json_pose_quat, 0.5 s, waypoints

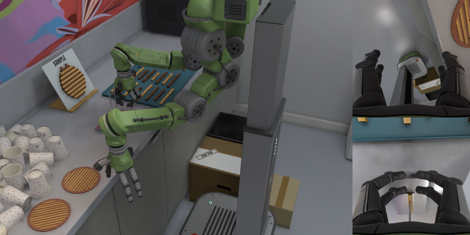R 495 64 41, 1 0 -100, -100 1 -1, 18, tips 18 -17 131, 18 17 131, -18 17 131, -18 -17 131. L 252 518 42, 0 0 -100, 87 -50 0, 126, tips 18 74 147, 18 -74 147, -18 -74 147, -18 74 147. Base. Camera -308 1288 940, 34 -75 -56, -92 -40 -3
{"right": {"position": [0.495, 0.064, 0.041], "rotation": [0.002, -0.705, 0.709, -0.002], "gripper": 0.018, "thumb": [0.018, -0.017, 0.131], "index": [0.018, 0.017, 0.131], "middle": [-0.018, 0.017, 0.131], "ring": [-0.018, -0.017, 0.131]}, "left": {"position": [0.252, 0.518, 0.042], "rotation": [0.002, 0.865, 0.501, -0.001], "gripper": 0.126, "thumb": [0.018, 0.074, 0.147], "index": [0.018, -0.074, 0.147], "middle": [-0.018, -0.074, 0.147], "ring": [-0.018, 0.074, 0.147]}, "base": [0.000, 0.000, 0.000]}

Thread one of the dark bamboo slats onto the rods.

{"right": {"position": [0.432, -0.130, 0.041], "rotation": [-0.001, -0.705, 0.709, -0.002], "index": [0.018, 0.017, 0.130], "middle": [-0.018, 0.016, 0.131]}, "left": {"position": [0.251, 0.518, 0.043], "rotation": [0.001, 0.865, 0.501, 0.000]}}
